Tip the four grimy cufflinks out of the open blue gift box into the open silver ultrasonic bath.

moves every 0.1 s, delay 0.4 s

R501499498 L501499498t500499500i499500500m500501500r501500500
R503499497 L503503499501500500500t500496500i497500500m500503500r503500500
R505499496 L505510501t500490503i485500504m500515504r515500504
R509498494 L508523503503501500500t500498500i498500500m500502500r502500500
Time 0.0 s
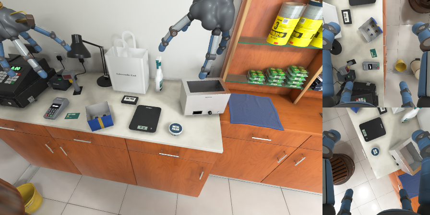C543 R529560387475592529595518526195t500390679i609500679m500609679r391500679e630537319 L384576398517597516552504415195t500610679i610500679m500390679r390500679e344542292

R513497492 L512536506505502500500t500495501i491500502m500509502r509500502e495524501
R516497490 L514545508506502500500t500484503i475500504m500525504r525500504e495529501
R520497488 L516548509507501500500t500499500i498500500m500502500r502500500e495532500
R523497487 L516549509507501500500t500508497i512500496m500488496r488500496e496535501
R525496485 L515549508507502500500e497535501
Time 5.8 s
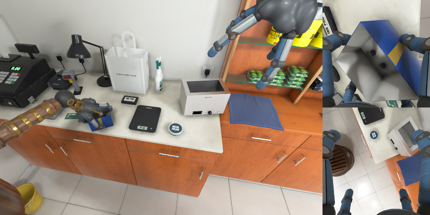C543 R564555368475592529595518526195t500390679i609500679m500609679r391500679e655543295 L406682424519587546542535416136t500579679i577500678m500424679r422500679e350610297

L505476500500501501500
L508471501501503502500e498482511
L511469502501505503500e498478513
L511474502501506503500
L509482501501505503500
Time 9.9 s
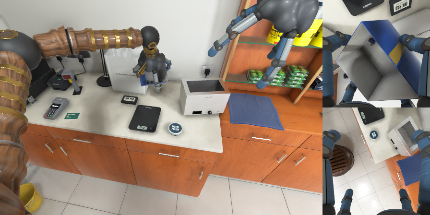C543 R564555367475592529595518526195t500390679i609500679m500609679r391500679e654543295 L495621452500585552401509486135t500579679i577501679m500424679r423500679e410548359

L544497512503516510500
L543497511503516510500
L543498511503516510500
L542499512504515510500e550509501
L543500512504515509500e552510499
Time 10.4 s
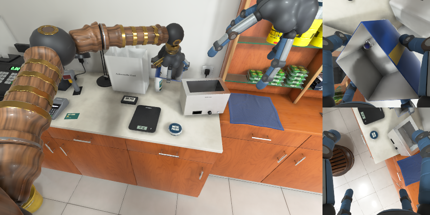C543 R564555367475592529595518526195t500390679i609500679m500609679r391500679e654543295 L519619459500583555402489516135t500579679i577500679m500424679r423500679e434548364

L543501512503516509500e554514497
L540502511503515510500e555517494
R498499499 L537501510503514509500e553517491
L527501507503510506500e543515492
L515501504502506503500e529510493
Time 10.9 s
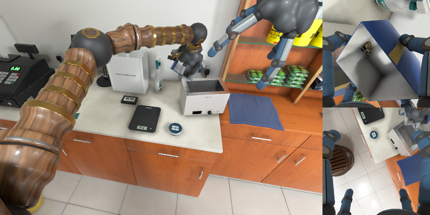C543 R564555367475592529595518526195t500390679i609500679m500609679r391500679e654543295 L544619467502581559415470544135t500579679i577500679m500424679r423500679e461553364

L505500501501503501500e515508495
hold
hold
hold
L499499498501500500500
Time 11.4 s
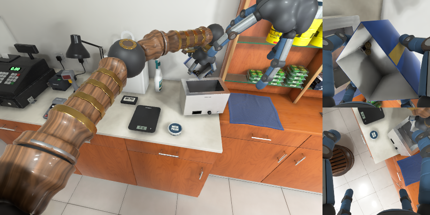C543 R563555367475592529595518526195t500390679i609500679m500609679r391500679e653543295 L560620472503580560430458558135t500579679i577500679m500424679r423500679e477557361

hold
L499499498502500500500
L500499498506500500500
L501501498511500499500
L504503498515500499500
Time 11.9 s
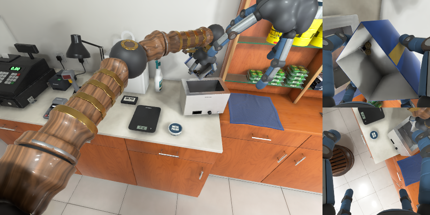C543 R563555367475592529595518526195t500390679i609500679m500609679r391500679e653543295 L560620472503579561430458558135t500579679i577500679m500424679r423500679e477557361

L505504498518500499500
L507502497519500499500
L507501496519500500500e506505498
L506501494519500500500
L504502492519500499500
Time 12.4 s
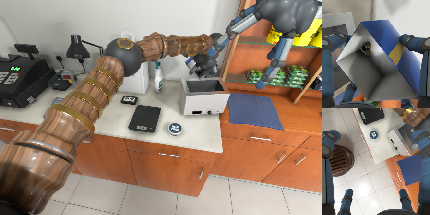C543 R563555367475592529595518527195t500390679i609500679m500609679r391500679e653543295 L562621472503566575430448549135t500579679i577500679m500424679r423500679e473556362

L501503489519500499500
L499502486519500499500
L498502484519500500500
L498503483519500500500
L499503483519500499500e509528499
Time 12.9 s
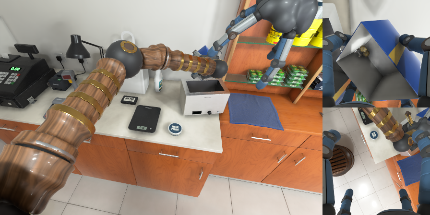C543 R563555367475592529595518526195t500390679i609500679m500609679r391500679e653543295 L566622471504535593429435528135t500579679i577500679m500424679r423500679e474560362

Re499502502 L499503484517500499500e508531498
L498503487514499500500
L498502491511499500500
L498502493507500500500e505519498
L498500496504500500500e501513498
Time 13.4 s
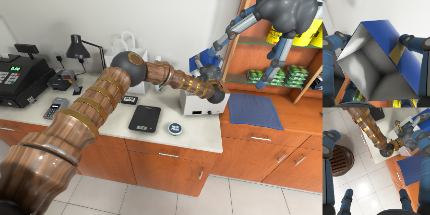C543 R563554367475592529595518526195t500390679i609500679m500609679r391500679e653543295 L566622462505501600429430504135t500579679i577500679m500424679r423500679e476570362

Le502510499
hold
hold
hold
Li479500498m501520498r520500498
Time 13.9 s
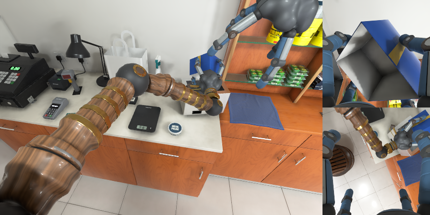C543 R563555367475592529595518526195t500390679i609500679m500609679r391500679e653543295 L566623459504487599429430494135t500579679i577500679m500424679r423500679e478577361

L498499498
L496499499
L496499499
hold
hold
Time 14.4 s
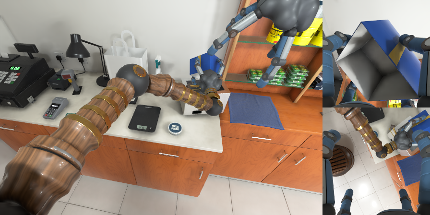C543 R563554367475592529595518526195t500390679i609500679m500609679r391500679e653542295 L566622459504487599429430494135t500579679i577501679m500424679r423500679e478576361

L498498501497500500500
L498497504494500500500
L498495509489500500500
L499495513484500500500
L499493514482500500500
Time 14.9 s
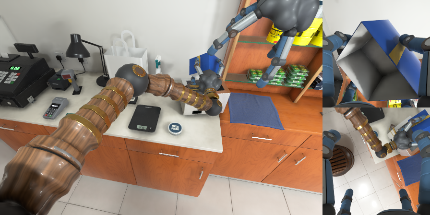C543 R563554367475592529595518526195t500390679i609500679m500609679r391500679e653542295 L565622459504488599429430495135t500579679i577501679m500424679r423500679e477575362

L498494514481500501500
L497494512481500501500e496483500
L496494509481500500500
L492494506481500499500
L488494504481499499500
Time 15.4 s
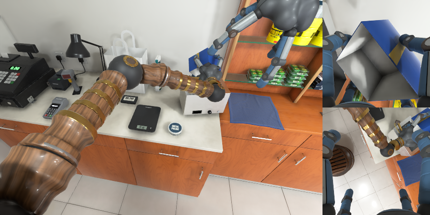C543 R563554367475592529595518526195t500390679i609500679m500609679r391500679e653542295 L565621467503517598429431515135t500579679i577501679m500424679r423500679e472568363

L483495501481497497500
L479494499482496496500
L474495497483495495500e487492502
L471495495484493493500
L466495494485491492500
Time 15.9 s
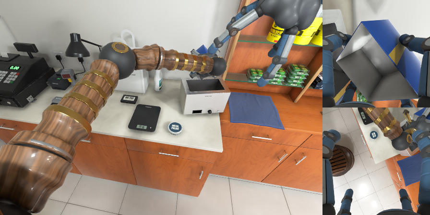C543 R563553367475592529595518526195t500390679i609500679m500609679r391500679e653542295 L561619470502551586427442536135t500579679i577501679m500424679r423500679e467559364

L462497492487490491500
L459497491489488490500
L457497489491487490500e467499501
L456498488493486490500i479499499r520501498e466498500
L455499487494485490500e464502499
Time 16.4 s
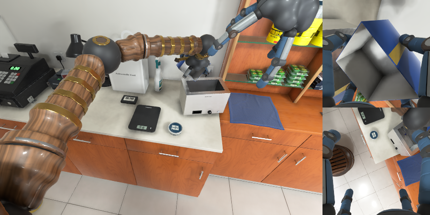C543 R563554367475592529595518526195t500390679i609500679m500609679r391500679e653542295 L544619467501573568415464539135t500579679i577501679m500424679r423500679e454556365

L455501487495485489500e462505498
L454502487496484489500e463505497
L454502486496484490500e463506495
L455503486496484490500e462509493
L456504487497484490500e462509491
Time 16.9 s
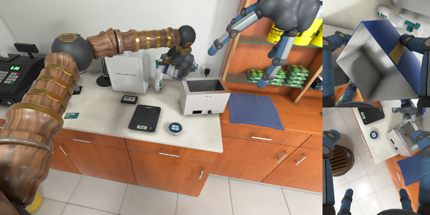C543 R564554367475592529595518527195t500390679i609500679m500609679r391500679e653542295 L521619460500581558402487518135t500579679i577501679m500425679r423501679e431555365

L456506487497484490500e464508490
L457506487497484490500
L457506487497484490500
L458507486498484490500
L459508487498484490500e469512486
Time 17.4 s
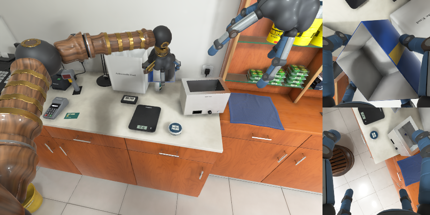C543 R564554367475592529595518527195t500390679i609500679m500609679r391500679e654542295 L498621453500585553401508488135t500579679i577501679m500425679r423501679e408557360

L460508487497485491500
L461509487497485491500
L462510488498484490500
L463511488498484490500e473516482
L463511488497485490500
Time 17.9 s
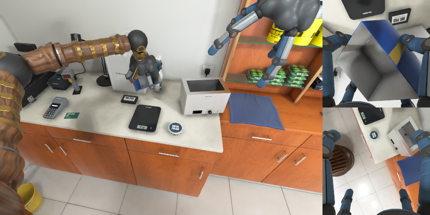C543 R564553367475592529595518527195t500390679i609500679m500609679r391500679e654542295 L475625446502587550412525459135t500579679i577501679m500425679r423501679e388563351

L464511488497485490500
L464512488498484490500
L465513488498484490500e479519479
L466513488498485490500e480518478
L466514489498485491500e482520478
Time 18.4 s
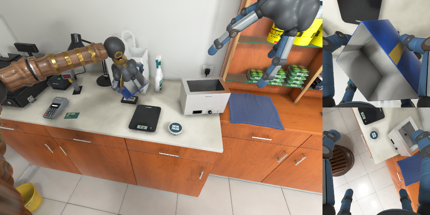C543 R564553367475592529595518527195t500390679i609500679m500609679r391500679e654542295 L453633439505589546438539432135t500579679i577501679m500425679r423501679e372573339

L468515489497484491500e485523479
L470516489497484490500e487521480
L472517490498485490500e488521479
L473518491498485490500e490523479
L475518491498484490500e492524480
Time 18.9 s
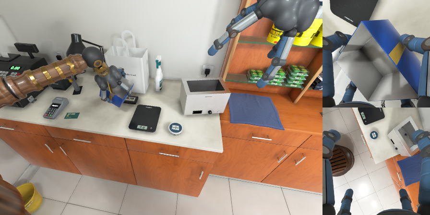C543 R564554367475592529595518527195t500390679i609500679m500609679r391500679e654543295 L436640434508589545467545417135t500579679i577501679m500425679r423501679e360585325

L476520491498484491500e494524481
L478520492498485491500e496524482
L480521492498484490500e498524483
L481525492498484490500e499526482
L480529492498485491500e501527482
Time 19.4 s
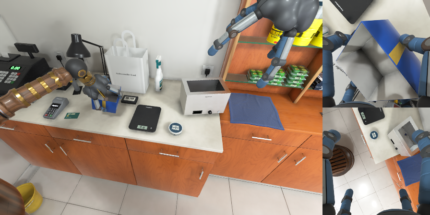C543 R564554368475592529595518526195t500390679i609500679m500609679r391500679e654543295 L421651429512589544502544410135t500579679i577501679m500425679r423501679e354598312

L480536492498486491500e503530481
L481541493499488492500e505530482
L487537495499493496500
L493528497500497499500
L499517498
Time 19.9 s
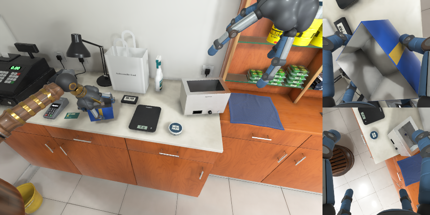C543 R564554368475592529595518527195t500390679i609500679m500609679r391500679e654543296 L410667426516588544536537414135t500579679i577501679m500425679r423501679e353613300

L501509498
L500502498
L500501498
hold
hold
